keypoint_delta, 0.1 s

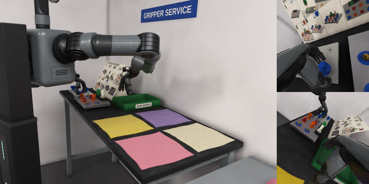R -67 305 1272, -1 100 0, -53 -1 85, 96, tips 17 -13 122, 29 106 123, 6 107 125, -18 107 121. L -444 409 1609, 0 100 0, -44 0 -90, 54, tips 17 -11 123, 27 -82 124, 6 -82 124, -13 -40 66. Base. Camera 452, 1 24 97, 100 -4 0

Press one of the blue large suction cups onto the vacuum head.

R500500500t500500500r500500500 L500503500t500500500i500500500m500500500r500500500
